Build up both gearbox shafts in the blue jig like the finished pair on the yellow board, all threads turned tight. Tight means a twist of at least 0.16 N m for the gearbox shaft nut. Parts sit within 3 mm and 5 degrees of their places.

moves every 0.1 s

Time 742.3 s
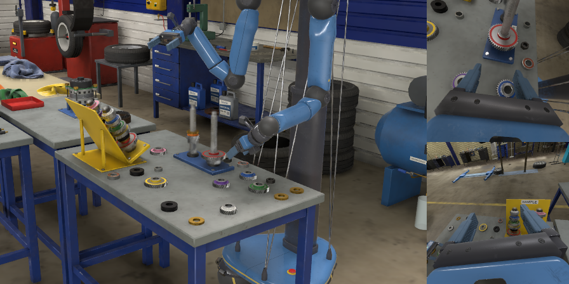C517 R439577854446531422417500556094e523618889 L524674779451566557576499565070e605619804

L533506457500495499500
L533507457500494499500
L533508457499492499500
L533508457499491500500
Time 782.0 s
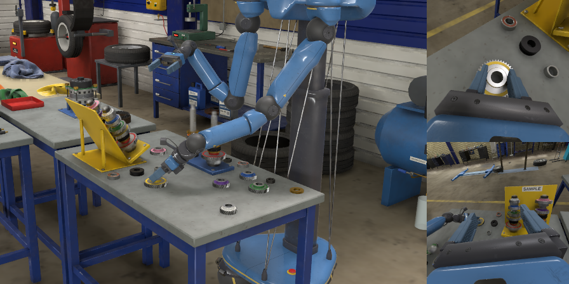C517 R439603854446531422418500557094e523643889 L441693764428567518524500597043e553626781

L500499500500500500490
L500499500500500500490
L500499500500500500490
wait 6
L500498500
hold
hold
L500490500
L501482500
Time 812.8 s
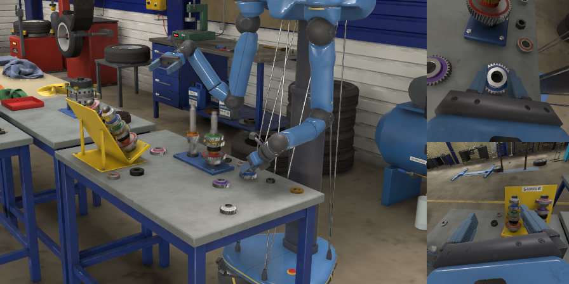C517 R439602853446531422418500557094e523643889 L534690786454567558578500562043e612643813

L496470502
L492461505
L488454508501501500500
L485450510
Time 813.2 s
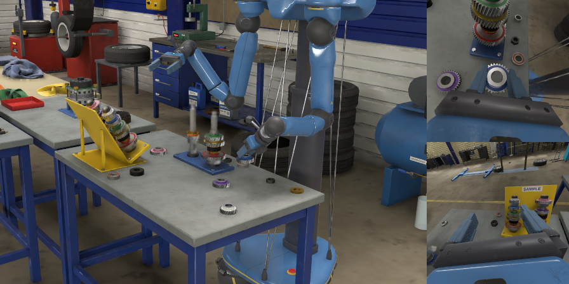C517 R439602854446531422418500557094e523643889 L530673788455567559579499561043e612643811

L483449511
L482449511500499501500
L481449513500498501500
L480450514500497501500
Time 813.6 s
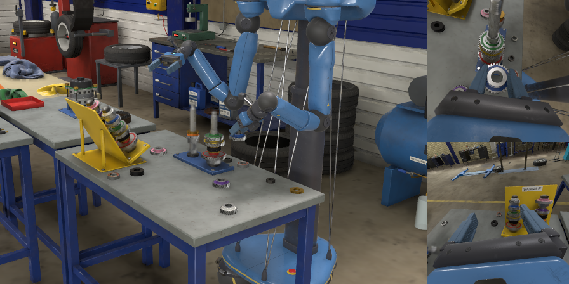C517 R439602853446531422418500557094e523643889 L522651794453567557578500563043e608644806

L480451515501496500500
L478452516501496500500
L475455518500495501500
L473460520501495501500
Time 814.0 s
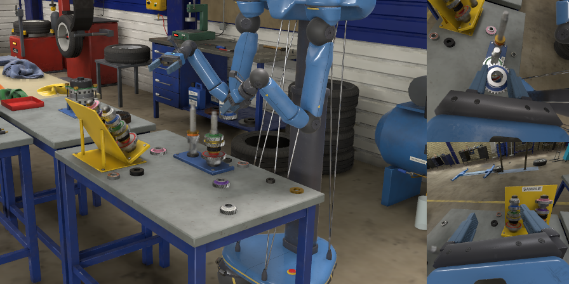C517 R439602853446531422418500557094e523643889 L513633800450568554574500568043e596644798

L473470523501496501500
L473481523500497501500
L477492520500497501500
L482500515500498500500
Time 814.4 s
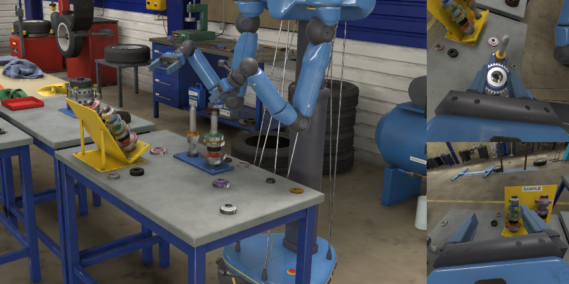C517 R438603854446531422418500557094e523643889 L500625810447567552570500572043e586642796

L491505508
L497505502
L501503499
L501501499
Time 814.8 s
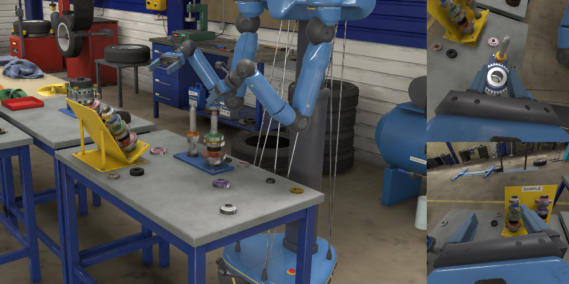C517 R439602853446531422418500557094e523643889 L498627812447567552570500572043e585642797

hold
hold
hold
hold
L501505500
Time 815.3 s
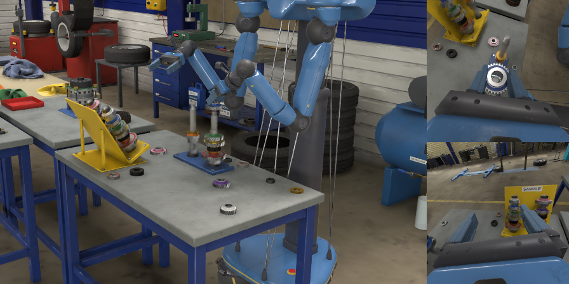C517 R439602854446531422418500557094e523643889 L498627812447567552570500572043e586642797

L502511500501500501500
L502514500
L501514500
L501514500
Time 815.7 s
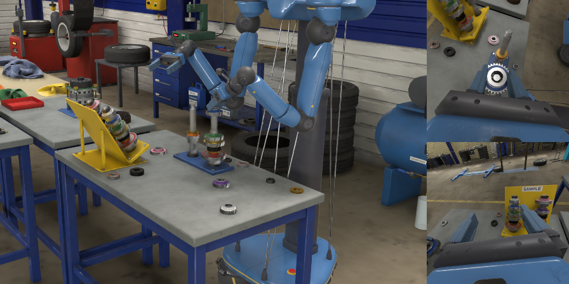C517 R439602853446531422418500557094e523643889 L499634812446566552570500572043e591643799

L501515500
L500519500
L500523500
L501525500
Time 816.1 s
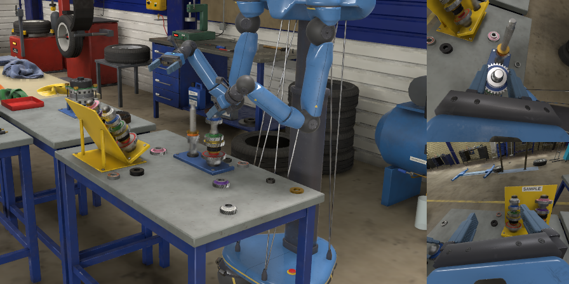C517 R439602854446531422418500557094e523643889 L499643812446566552570500572043e596644800

L501524500
L501516500
L500509500500500499511
hold
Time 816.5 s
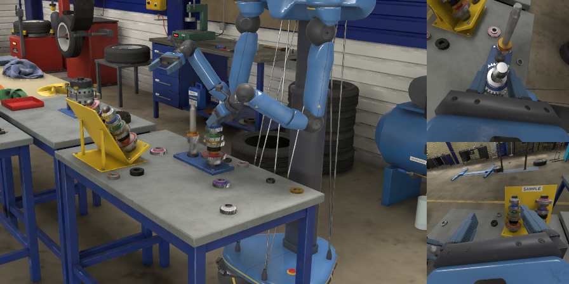C517 R439602854446531422418500557094e523643889 L498650812447567552570499572043e600644801

hold
hold
hold
hold
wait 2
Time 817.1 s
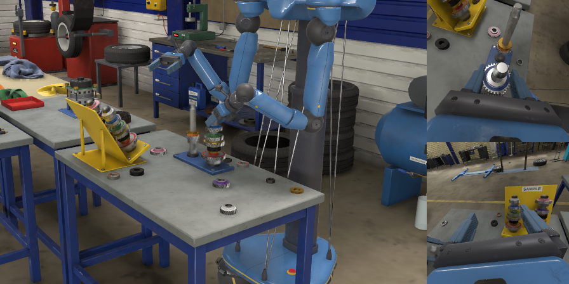C517 R439602854446531422418500557094e523643889 L499650812447567552570499572054e600644801

L505495496500500500515
L509489491
L512485488
L512484486
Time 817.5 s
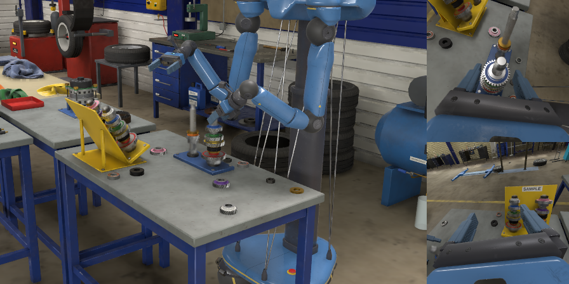C517 R439602854446531422418500557094e523643889 L503645808447567552570499572069e600644801

L506490480499498501500
L497498474499495502500
L489505466499492501500
L483509458500489500500
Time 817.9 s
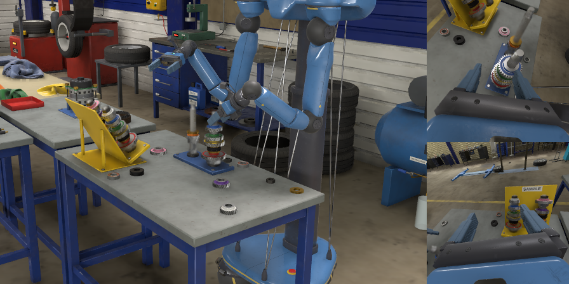C517 R439602854446531422418500557094e523643889 L501645795441566546563501578069e598644800

L478512454500486500500
L475514454500485499500
L474515454500486499500
L473515454501486500500
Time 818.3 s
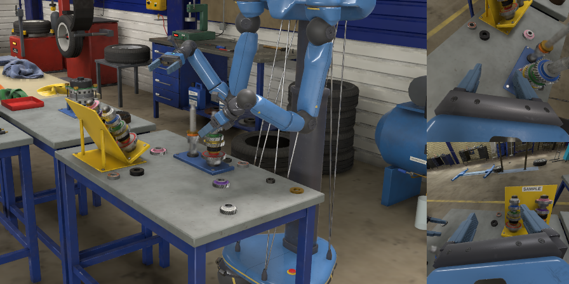C517 R439602854446531422418500557094e523643889 L490651774434566534545500589069e592643795

L473516455500486500500
L473517455500486499500
L472517455500486500500
L472516455500486500500
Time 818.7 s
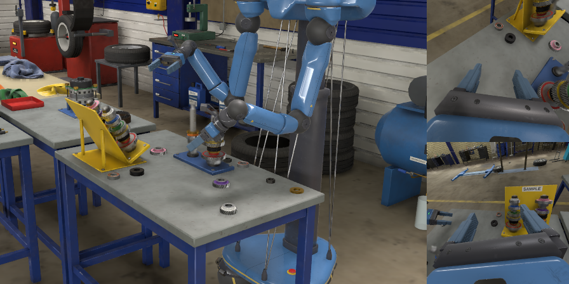C517 R439602854446531422418500557094e523643889 L478658755428566521526499596069e584641788

L472516455499486500500
L472516455499485500500
L473517456500485500500
L473516456500486500500
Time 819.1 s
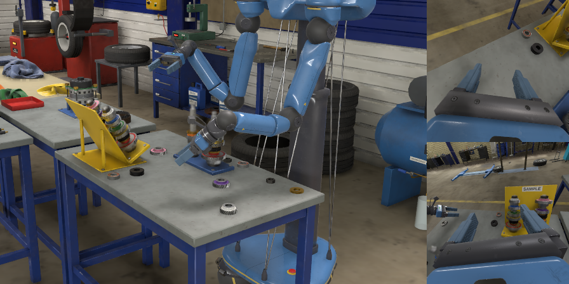C517 R439602854446531422418500557094e523643889 L466666735426567505505498600069e575637781

L475515458499487500500
L477513462499488500500
L482510470499490500500
L487507478499492500500
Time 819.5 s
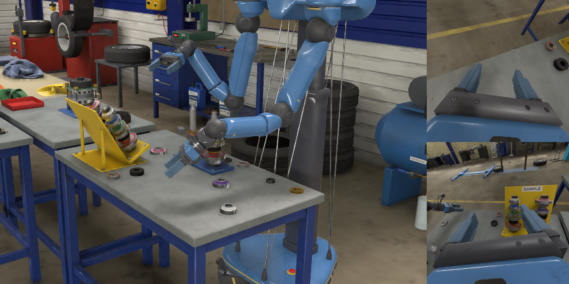C517 R439603853446531422418500557094e523643889 L458671719426567493489499599069e565630773

L492505487499495500500
L496502493499497500500
L498501497
hold
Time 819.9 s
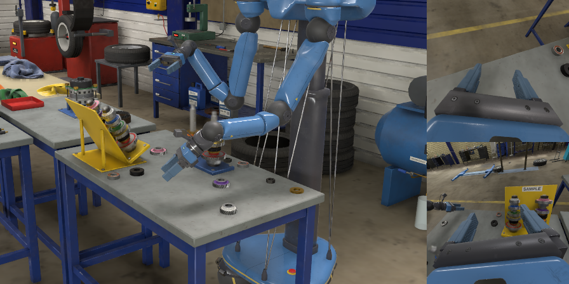C517 R439602854446531422418500557094e523643889 L456672716426567489485500599069e563628771

hold
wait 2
B500500499
B502499491
B505496476
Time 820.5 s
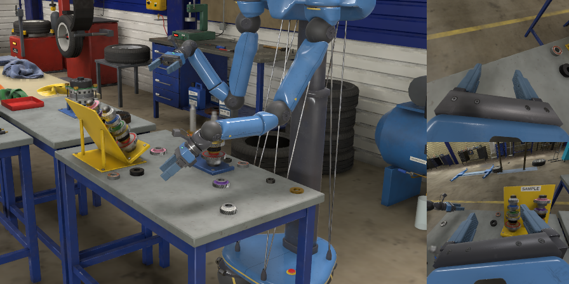C517 R438602856445531423419500558094e523643890 L453672719426567491487500599069e561628771

B509493460
B512491447
B515490438
B515489433
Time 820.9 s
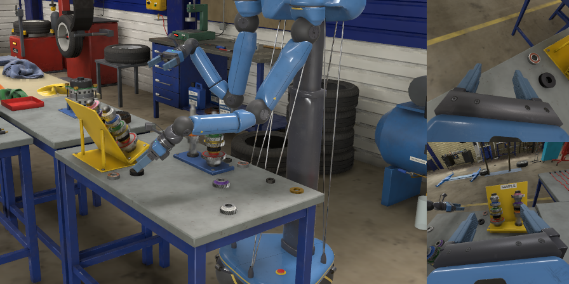C517 R433603881433531433430500571094e523643899 L424672743426567503504500600069e543628776

B514490434
B513491439
B511492449
B508494463
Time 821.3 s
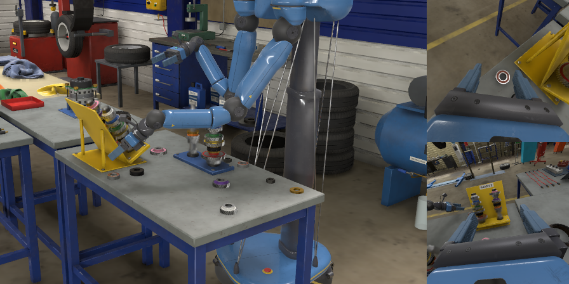C517 R433603907422531446443500582094e524643910 L400672773427567516521500598069e521628785

B504497479
hold
hold
hold
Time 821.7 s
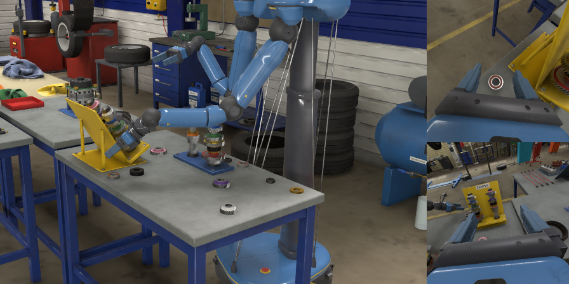C517 R433602910421531447445500583094e525643912 L398672777428567518523500597069e517628788

hold
hold
hold
L499507502
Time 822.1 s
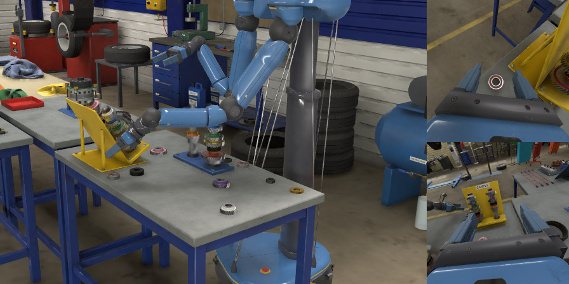C517 R433603910421531447445500583094e525643912 L398673777428567518524500597069e517628787

L498515502500501500500
L498523504
L497528505
L498527504
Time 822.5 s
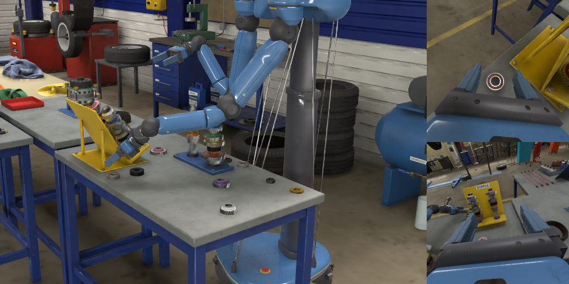C517 R433602910421531447445500583094e525643912 L397682778428567518524500597069e515626787

L499521502499500500500
L500514501
L500507501
L500503500
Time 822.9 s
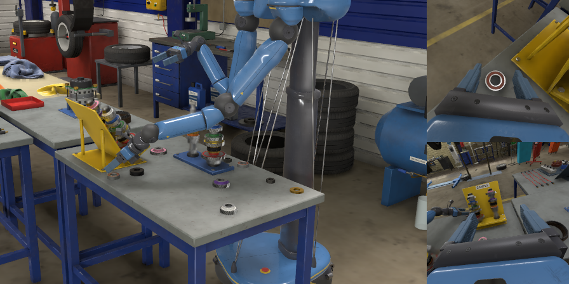C517 R433602910421531447445500583094e525643912 L396689779428567518524500597069e512625787

hold
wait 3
L501500500
hold
L501500499
